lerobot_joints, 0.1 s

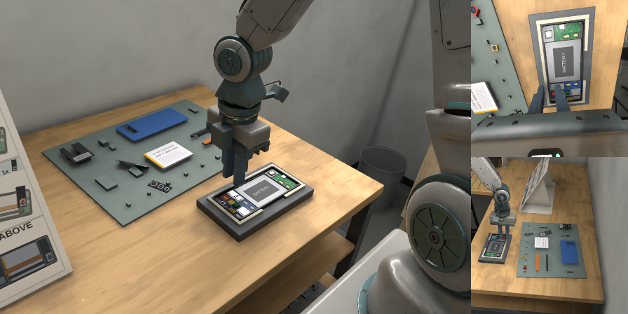R joints 24 23 24 130 -19 30 -74, 432 -20 58, 0 -1 -100, -100 2 0, 19. Torso joints 528. Camera 33 378 479, 59 -58 -56, -67 -74 7
{"j1.pos": 24.1, "j2.pos": 22.5, "j3.pos": 24.2, "j4.pos": 130.4, "j5.pos": -19.0, "j6.pos": 30.1, "j7.pos": -74.1, "grip.pos": 17, "t1.pos": 528.0}

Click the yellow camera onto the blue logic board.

{"j1.pos": 26.9, "j2.pos": 27.5, "j3.pos": 23.0, "j4.pos": 121.2, "j5.pos": -19.3, "j6.pos": 34.5, "j7.pos": -77.7, "grip.pos": 17, "t1.pos": 527.9}
